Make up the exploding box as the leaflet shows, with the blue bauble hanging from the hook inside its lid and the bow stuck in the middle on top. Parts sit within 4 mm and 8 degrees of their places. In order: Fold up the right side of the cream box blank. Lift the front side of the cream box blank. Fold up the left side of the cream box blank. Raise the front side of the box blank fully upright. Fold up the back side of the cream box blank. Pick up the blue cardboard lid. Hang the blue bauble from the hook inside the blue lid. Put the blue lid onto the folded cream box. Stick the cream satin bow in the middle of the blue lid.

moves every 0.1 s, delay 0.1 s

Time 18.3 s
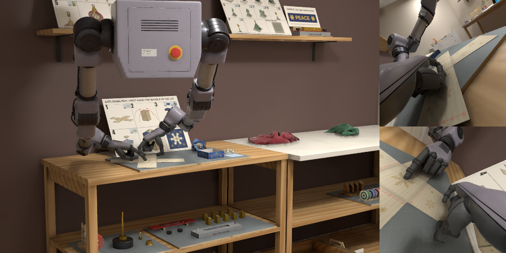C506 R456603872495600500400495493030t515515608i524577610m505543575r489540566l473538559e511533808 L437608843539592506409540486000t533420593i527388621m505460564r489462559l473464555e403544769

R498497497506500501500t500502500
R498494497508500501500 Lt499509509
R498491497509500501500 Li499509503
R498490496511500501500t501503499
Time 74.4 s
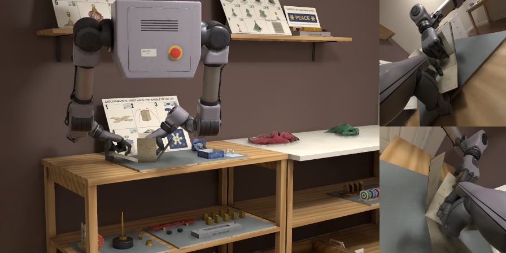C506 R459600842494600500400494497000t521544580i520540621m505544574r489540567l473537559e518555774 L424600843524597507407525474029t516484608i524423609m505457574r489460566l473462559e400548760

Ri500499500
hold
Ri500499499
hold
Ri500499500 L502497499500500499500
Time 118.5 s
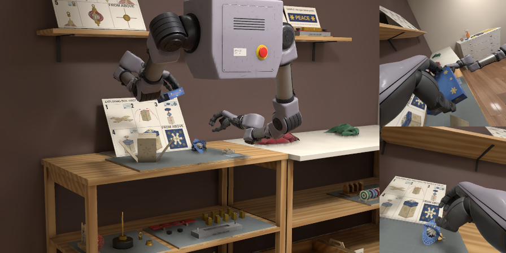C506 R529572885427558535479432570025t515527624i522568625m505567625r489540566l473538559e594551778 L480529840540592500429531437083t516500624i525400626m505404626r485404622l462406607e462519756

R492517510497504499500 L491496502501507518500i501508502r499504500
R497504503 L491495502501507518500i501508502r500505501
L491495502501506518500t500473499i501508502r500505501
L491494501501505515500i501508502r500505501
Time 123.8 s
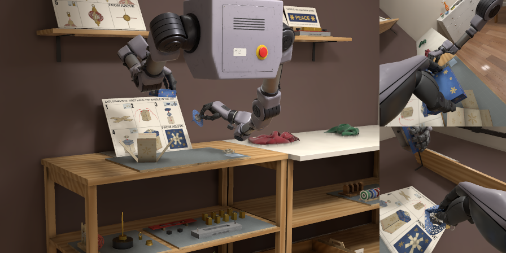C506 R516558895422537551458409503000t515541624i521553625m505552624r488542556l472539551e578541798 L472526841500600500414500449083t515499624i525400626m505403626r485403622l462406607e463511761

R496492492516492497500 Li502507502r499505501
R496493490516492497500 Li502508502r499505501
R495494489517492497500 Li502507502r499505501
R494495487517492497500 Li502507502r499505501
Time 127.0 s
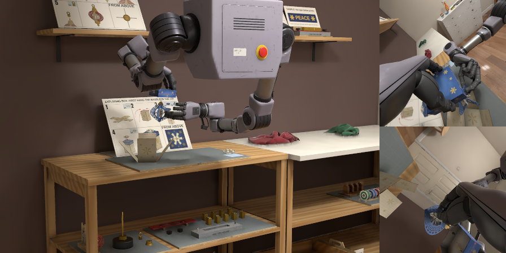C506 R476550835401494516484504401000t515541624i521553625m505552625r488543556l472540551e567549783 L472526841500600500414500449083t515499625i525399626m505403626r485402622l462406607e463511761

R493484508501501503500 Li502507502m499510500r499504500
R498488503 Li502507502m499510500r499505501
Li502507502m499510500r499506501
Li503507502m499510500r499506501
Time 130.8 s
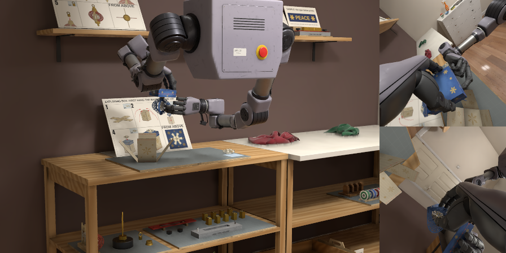C506 R477545842402490517482505402025t515527624i522567625m505567625r489540564l473538558e565545789 L472526841500600500414500449083t515499625i525399626m505403626r485402622l462406607e463510761

R505501499r500500501 Li503507502m499510500r499505501
R510501498r500500501 Li503507502m499510500r499506501
R516502497 Li503507502m499510500r499506501
R523503496 Li503507502m499510500r499505501
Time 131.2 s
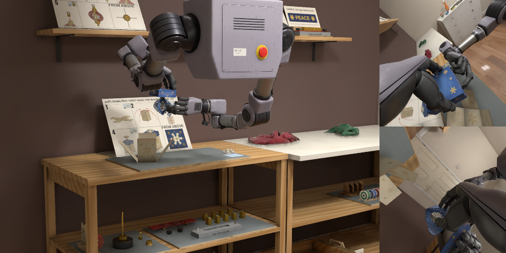C506 R480545841402490517482505402026t515526624i522567625m505567625r489540566l473538559e567546789 L472526841500600500414500449083t515499625i525399626m505403626r485402622l462406607e463510761

R530503495 Li503507502m499510500r499505501
R534504494t500496500i500504500m500504500 Li503507502m499510500r499505501
R532504494t500493500i501507500m500507500 Li503507502m499510500r498504501
R529503495t500490500i501510500m500510500 Li503507502m499510500r498504500
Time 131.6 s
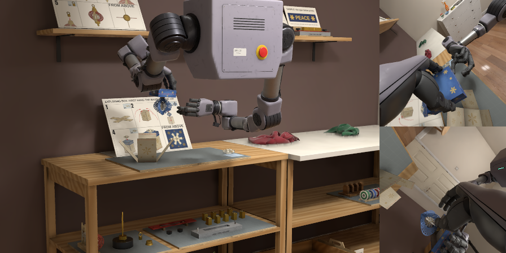C506 R494547839402490517482505402029t515525624i522569625m505569625r489540566l473538559e577549786 L472526841500600500414500449083t515499625i525399626m505403626r485402622l462406607e463510761

R527503495t500489500i501511500m500511500 Li503507502m499510500r498504500
R524503496t500488500i501511500m500511500 Li503507502m499510500r498504500
R513501498t500488500i501511500m500511500 Li503507502m499510500r499505501
Rt500488500i501511500m500511500 Li503507502m499510500r499506501
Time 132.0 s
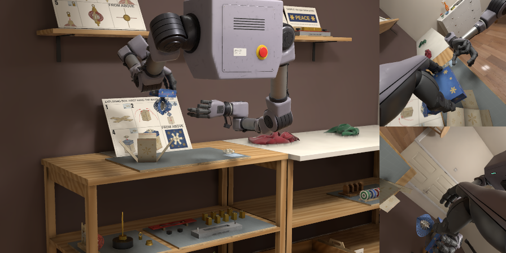C506 R504548837402490517482505402056t515511624i524583625m505582625r489540566l473538559e587550783 L472527841500600500414500449083t515499625i525399626m505403626r485402622l462406607e463510761

Rt500489500i501511500m500511500 Li503507502m499510500r499506501
Rt501489500i501511500m500511500 Li503507502m499510500r498505501
Rt501489500i501507501m500511500 Li503507502m499510500r498505501
Rt500489499i501507500m500511500 Li503507502m499510500r498505501
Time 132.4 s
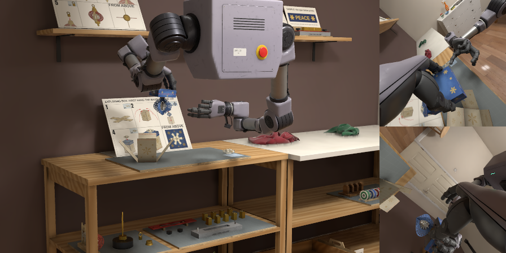C506 R504548837402490517482505402084t515497624i525597625m505596625r489540566l473538559e588550783 L472526841500600500414500449083t515499625i525399626m505403626r485402622l462406607e463510761

Ri500505500m500508500 Li503507502m499510500r498504500
Rt500496499i501506499 Li503507502m499510500r498504500
Li503507502m499510500r498504500
Li503507502m499510500r499506501 B500503497
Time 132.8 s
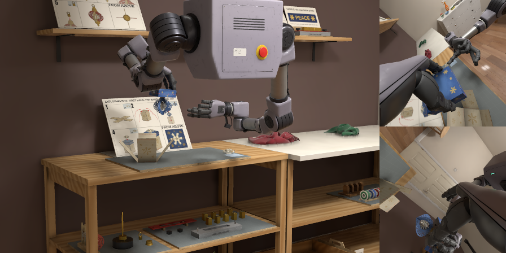C506 R504548837402490517482505402096t515488623i526605625m505606626r489540566l473538559e588550783 L472526841500600500414500449083t515499625i525399626m505403626r485402622l462406607e463510761

Li503507502m499510500r499506501 B501513484
Li503507502m499510500r499506501 B503527467
R498501498 Li503507502m499510500r498505501 B504537457
Li503507502m499510500r498505501 B504537458
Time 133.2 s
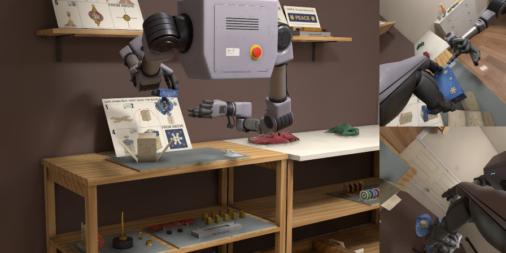C506 R506548836403490523476505403096t515488623i526605625m505606626r489540566l473538559e586550778 L474526842500600500411500455083t515499625i525399626m505403626r485402622l462406607e461510762

Li503507502m499510500r498505501 B502526469
Li503507502m499510500r498505501
Li503507502m499510500r498504501 B500501498
Li503507502m499510500r498504500 B500500500
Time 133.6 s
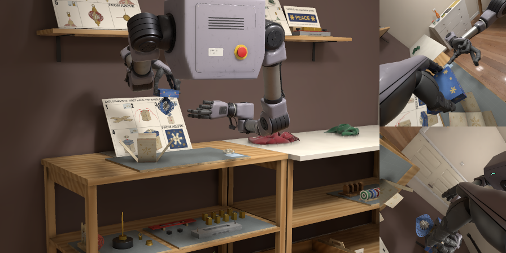C506 R507548833405490531469505405096t515488623i526605625m505606626r489540566l473538559e582550768 L476526842500600500408500461083t515499625i525399626m505403626r485402623l462406607e456510764

Li503507502m499510500r498504500 B501502498
Li503507502m499510500r498504500 B501503496
Li503507502m499510500r498505501 B500505494
Li503507502m499510500r498506501 B500506493
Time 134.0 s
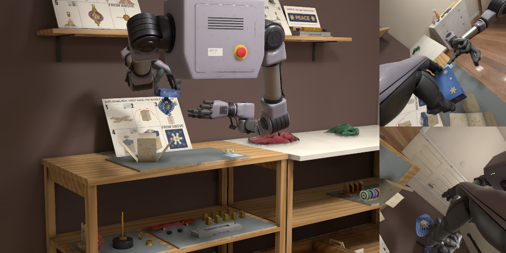C506 R507548833406490531468505405096t515488623i526605625m505606626r489540566l473538559e582550768 L476526842500600500407500462083t515499625i525399626m505403626r485402622l462406607e455511764

Lt501475499i503507502m499510500r498506501 B500507492
Li503507502m499510500r498505501 B501507491
Li503507502m499510500r498505501 B501508490
Li503507502m499510500r498505501 B501509490
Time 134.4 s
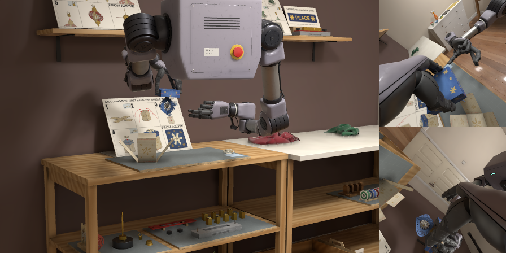C506 R508548832406490534466505406096t515488623i526605625m505606626r489540566l473538559e581550765 L477526842500600500406500465083t515499625i525399626m505403626r485402622l462406607e454510765

R500500500 Li504507502m499510500r498504500 B500510489
Li504507502m499510500r498504500 B500510488
Li504507502m499510500r498504500 B501510488
Li504507502m499510500r498506501 B501510487
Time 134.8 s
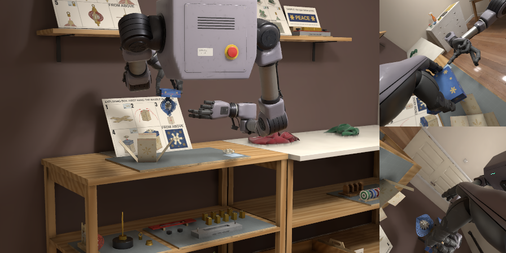C506 R509548831408490537463505407096t515488623i526605625m505606626r489540566l473538559e579550762 L478527842500600500405500468083t515499625i525399626m505403626r485402622l462406607e453510766

Li504507502m499510500r498506501 B501511487
Li504507502m499510500r498506501 B501511487
Li504507502m499510500r498505501 B501511488
Li504507502m499510500r498505501 B501510487
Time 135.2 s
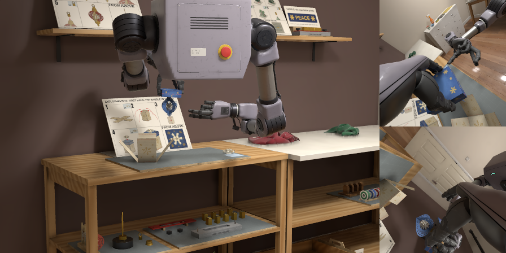C506 R509548830409490540459505409096t515488623i526605625m505606626r489540566l473538559e577550758 L479526842500600500404500471083t515499625i525399626m505403626r485402622l462406607e451510767

Li504507502m499510500r498505501 B501510488
Li504507502m499510500r498505501 B501510488
Li504507502m499510500r498504501 B500510489
Li504507502m499510500r498504500 B500509489
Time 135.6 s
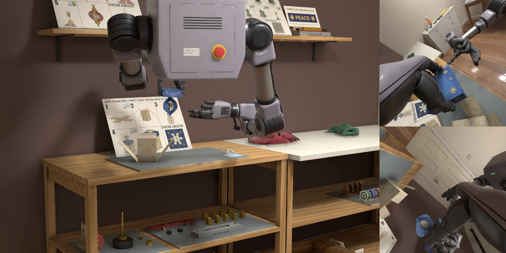C506 R510548829411490544456505411096t515488623i526605625m505606626r489540566l473538559e575550755 L480526843500600500403500475083t515499625i525399626m505403626r485402623l462406607e449510768

Li504507502m499510500r498504500 B501508490
Li504507502m499510500r498504500 B501508491
Li504507502m499510500r498505501 B501507491
Li504507502m499510500r498506501 B500506492
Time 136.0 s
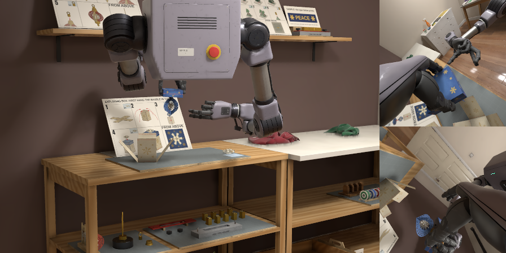C506 R510548829412490546453505412096t515488623i526605625m505606626r489540566l473538559e573550752 L481526843500600500402500478083t515499625i525399626m505403626r485402622l462406607e448510769

Li504507502m499510500r498506501 B500505494
Li504507502m499510500r498505501 B500504495
Li504507502m499510500r498505501 B500503496
Li504507502m499510500r498505501 B500503497
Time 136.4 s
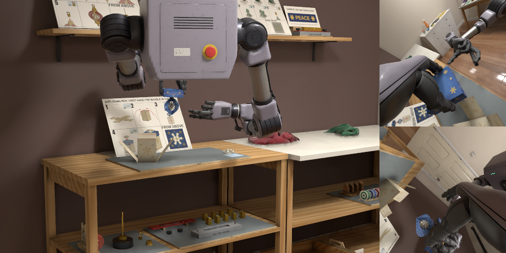C506 R511548828413490548451505413096t515488623i526605625m505606626r489540566l473538559e572550750 L481526842500600500402500480083t515499625i525399626m505403626r485402622l462406607e447510770

Li504507502m499510500r498504500
Li504507502m499510500r498504500
Li504507502m499510500r498504500
Li504507502m499510500r498505501 B500500499
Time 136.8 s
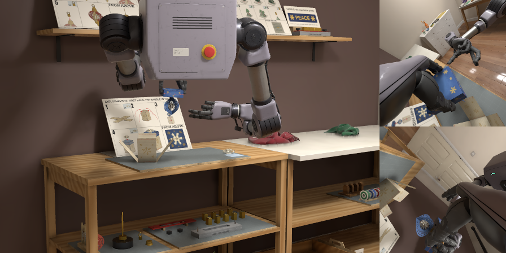C506 R511548828413490548451505413096t515488623i526605625m505606626r489540566l473538559e571550749 L482526842500600500402500480083t515499625i525399626m505403626r485402622l462406607e447510770

Li504507502m499510500r498506501
Li504507502m499510500r498506501 B500502498
Li504507502m499510500r498505501 B500502498
Li504507502m499510500r498505501 B501503497
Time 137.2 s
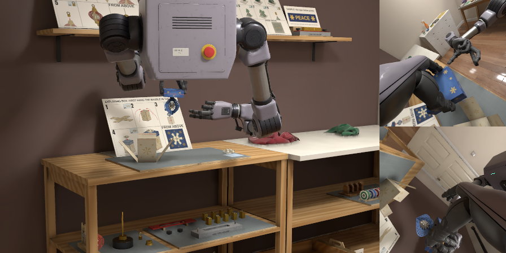C506 R511548828413490549451505413096t515488623i526605625m505606626r489540566l473538559e571550749 L482526842500600500402500480083t515499625i525399626m505403626r485402622l462406607e447510770

Li504507502m499510500r498505501 B501503497
Li504507502m499510500r498504501 B500503497
Li504507502m499510500r498504500 B500503496
Li504507502m499510500r498504500 B500503496
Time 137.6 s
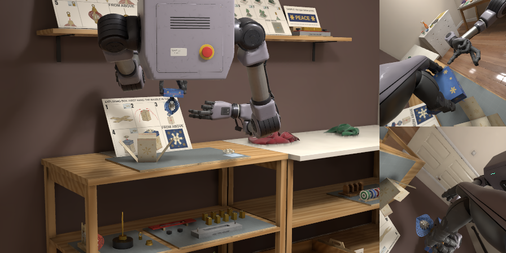C506 R511548827414490549450505414096t515488623i526605625m505606626r489540566l473538559e571550748 L482526842500600500402500481083t515499625i525399626m505403626r485402623l462406607e446510770

Li504507502m499510500r498504500 B500503496
Li504507502m499510500r498505501 B500504495
Li504507502m499510500r498506501 B500504495
Li504507502m499510500r498506501 B501505495
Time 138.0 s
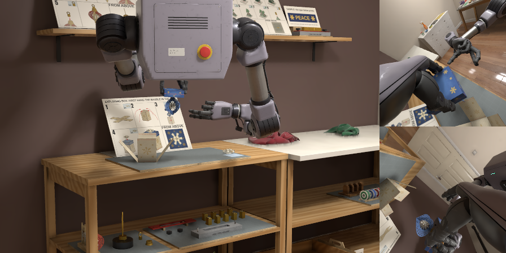C506 R511548827414490551449505414096t515488623i526605625m505606626r489540566l473538559e570550747 L483526842500600500401500483083t515499625i525399626m505403626r485402622l462406607e446510771

Li504507502m499510500r498505501 B501505495
Li504507502m499510500r498505501 B500505494
Li504507502m499510500r498505501 B500505494
Li504507502m499510500r498504500 B500505494
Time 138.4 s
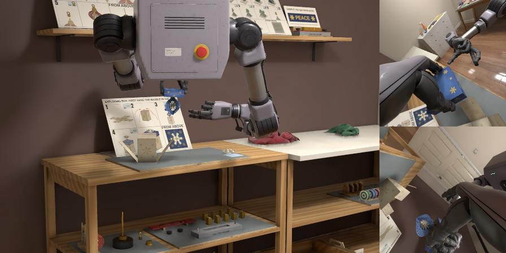C506 R511548826415490552447505415096t515488623i526605625m505606626r489540566l473538559e569550745 L483526842500600500401500484083t515499625i525399626m505403626r485402622l462406607e445510771

Li504507502m499510500r498504500 B500505494
Li504507502m499510500r498504500 B501505493
Li504507502m499510500r498505501 B501505493
Lt502475499i504507502m499510500r498506501 B500505493
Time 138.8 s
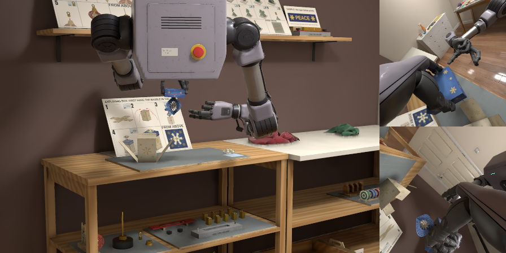C506 R512548826416490554446505416096t515488623i526605625m505606626r489540566l473538559e567550744 L484527842500600500401500486083t515499625i525399626m505403626r485402622l462406607e444510772

Li504507502m499510500r498506501 B500506494
Li504507502m499510500r498505501 B500506494
Lt501475499i504507502m499510500r498505501 B501506494
Li504507502m499510500r498504501 B501505493
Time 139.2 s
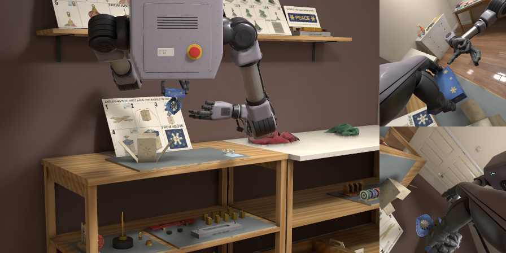C506 R511548825417490555444505417096t515488623i526605625m505606626r489540566l473538559e566550742 L484526842500600500401500488083t516499625i525399626m505403626r485402622l462406607e443510773

Lt500475499i504507502m499510500r498504500 B500505493
Li504507502m499510500r498504500 B500505494
Li504507502m499510500r498504500 B500505494
Li504507502m499510500r498505501 B501505494
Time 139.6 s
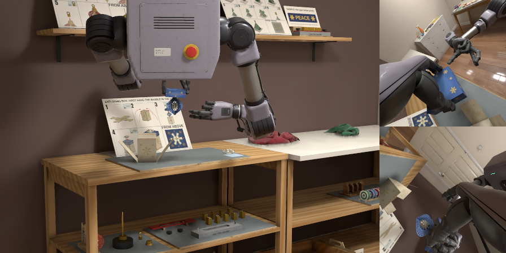C506 R512548824418490557442505418096t515488623i526605625m505606626r489540566l473538559e565550740 L485527842500600500400500490083t515499625i525399626m505403626r485402622l462406607e442510773

Li504507502m499510500r498506501 B501505494
Li504507502m499510500r498506501 B500504495
Li504507502m499510500r498505501 B500504495
Li504507502m499510500r498505501 B500504495
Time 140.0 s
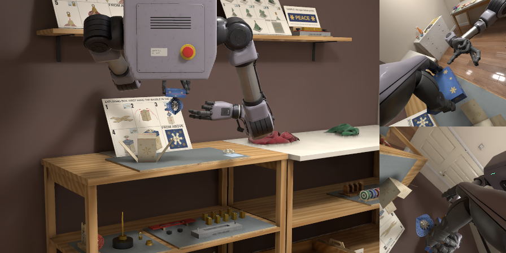C506 R512548824419490558441505419096t515488623i526605625m505606626r489540566l473538559e563550739 L485526842500600500400500492083t515499625i525399626m505403626r485402622l462406607e442510774

Li504507502m499510500r498505501 B500504496
Li504507502m499510500r498504500 B500504496
Li504507502m499510500r498504500 B500503496
Li504507502m499510500r498504500 B500503496
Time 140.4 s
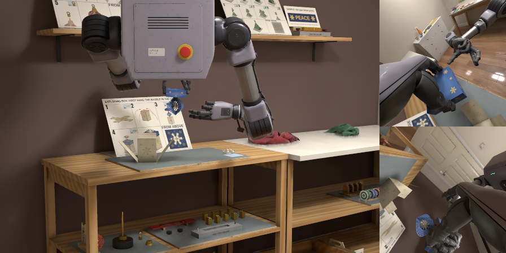C506 R512548824420490559440505420096t515488623i526605625m505606626r489540566l473538559e562550738 L485526842500600500400500493083t515499625i525399626m505403626r485402622l462406607e441510775

Li504507502m499510500r498505501 B501503497
Li504507502m499510500r498506501 B501502498
Li504507502m499510500r498506501 B500502498
Li504507502m499510500r498505501
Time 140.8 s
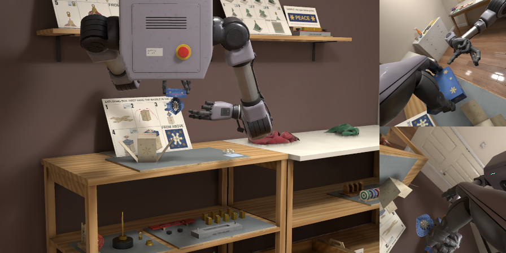C506 R512548824421489560439505421096t515488623i526605625m505606626r489540566l473538559e562550737 L485526842500600500400500494083t515499625i525399626m505403626r485402622l462406607e441510775

Li504507502m499510500r498505501 B500501498
Li504507502m499510500r498505501
Li504507502m499510500r498504501
Li504507502m499510500r498504500 B500503497
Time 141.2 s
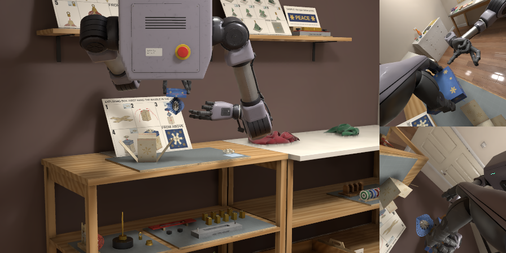C506 R512548823421490560439505421096t515488623i526605625m505606626r489540566l473538559e561550737 L486526842500600500400500494083t515499625i525399626m505403626r485402622l462406607e441510775

Li504507502m499510500r498504500 B501511487
Li504507502m499510500r498504500 B502519478
Li504507502m499510500r498505501 B501518479
Li504507502m499510500r498506501
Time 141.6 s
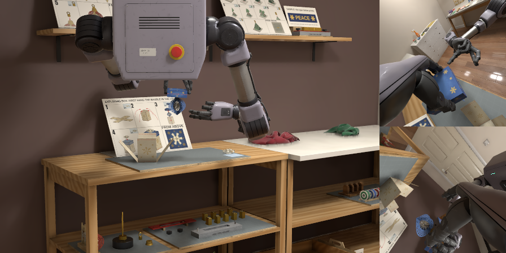C506 R513548822424490564436505424096t515488623i526605625m505606626r489540566l473538559e559550734 L487526842500600500400500499083t515499625i525399626m505403626r485402622l462406607e439510777

Li504507502m499510500r498506501
Li504507502m499510500r498505501
Li504507502m499510500r498505501
Li504507502m499510500r498505501
